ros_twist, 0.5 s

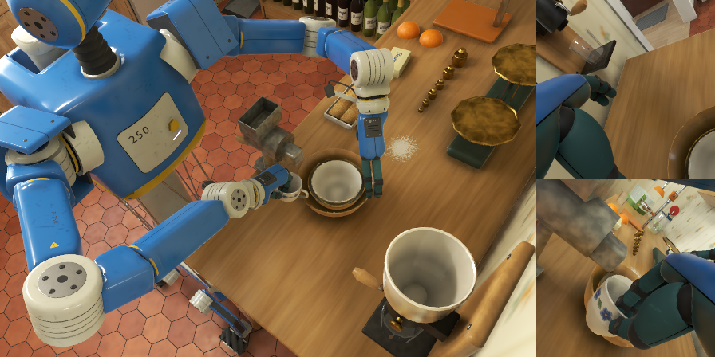R 393 96 147, 2 20 -98, 13 97 20, 0, tips 15 40 123, 21 52 125, 9 53 126. L 540 232 203, 1 -2 -100, -64 77 -2, 96, tips 15 31 112, 21 -124 112, 4 -124 114. Camera 774 -250 989, -43 36 -83, 78 61 -14

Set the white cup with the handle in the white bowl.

right_twist: {linear: {x: 0.079, y: 0.135, z: 0.010}, angular: {x: 0.03, y: 0.01, z: -0.30}}
right_gripper: {position: 0.001}
right_thumb: {thumb_x: 0.003, thumb_y: -0.001, thumb_z: 0.000}
right_index: {index_x: 0.000, index_y: 0.000, index_z: 0.000}
right_middle: {middle_x: -0.001, middle_y: 0.002, middle_z: 0.000}
left_twist: {linear: {x: 0.000, y: 0.000, z: 0.000}, angular: {x: 0.00, y: 0.00, z: 0.00}}
left_gripper: {position: 0.096}
left_thumb: {thumb_x: 0.000, thumb_y: 0.000, thumb_z: 0.000}
left_index: {index_x: 0.000, index_y: 0.000, index_z: 0.000}
left_middle: {middle_x: 0.000, middle_y: 0.000, middle_z: 0.000}
